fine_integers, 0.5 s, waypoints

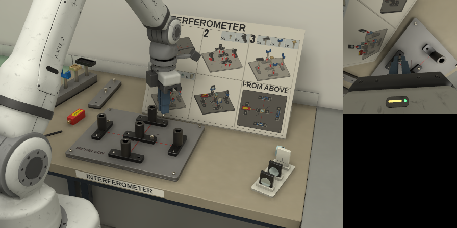R 552 -144 67, 0 0 -100, -78 -63 0, 8. Base. Camera -489 -426 670, 84 21 -50, 25 -97 1
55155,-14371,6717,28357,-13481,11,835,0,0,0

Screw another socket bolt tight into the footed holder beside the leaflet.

55076,-14324,5494,28362,-13502,55,27,4,0,0
